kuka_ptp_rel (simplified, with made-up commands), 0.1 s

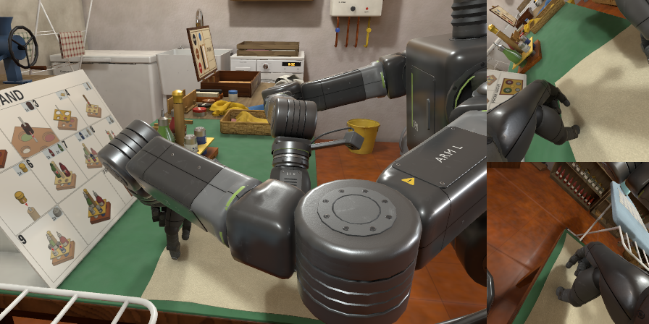R joints 83 1 -84 102 69 -62 10, 324 198 19, 0 0 -100, -1 100 0, 25, tips 15 19 124, 15 75 126, 6 44 74, -10 40 66, -21 39 59. L joints 81 49 -72 86 109 -73 -58, 518 195 19, 0 0 -100, -1 100 0, 26, tips 15 -18 124, 15 -75 126, 6 -43 74, -10 -40 66, -22 -39 60. Torso joints 192. Base. Camera 323 745 385, 14 -92 -36, -99 -15 0

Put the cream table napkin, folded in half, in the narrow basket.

R: PTP_REL {A1 -0.16, A2 0.06, A3 -0.12, A4 -0.03, A5 -0.14, A6 0.12, A7 -0.08}
R: GRIP(25.1)
L: PTP_REL {A1 -0.16, A2 -0.02, A3 -0.01, A4 -0.06, A5 -0.06, A6 0.11, A7 -0.12}
